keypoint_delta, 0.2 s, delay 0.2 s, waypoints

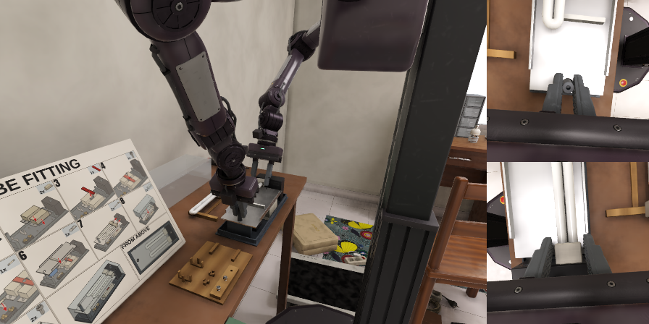R 62 380 840, -17 91 -38, -91 0 41, 38. L -2 380 640, 15 93 35, 91 0 -40, 12. Base. Camera 454, 1 35 94, 100 -2 0

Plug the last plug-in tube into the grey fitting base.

R496471510507498496493499503 L501500500488501504510501495 B500500500
